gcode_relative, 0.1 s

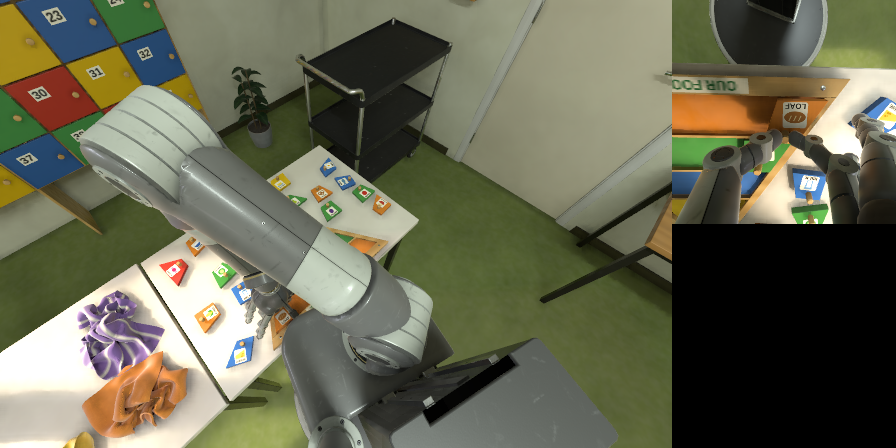R 302 169 62, -1 2 -100, -27 96 2, 6, tips 0 -14 175, 30 97 176, 0 15 177, -30 97 176. Base. Camera 1 126 945, 47 -24 -85, -45 -89 0

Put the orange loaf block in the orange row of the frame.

G91 G1 X-0.1 Y-1.0 Z-1.7 A0.0 B0.0 C0.0 S0.0
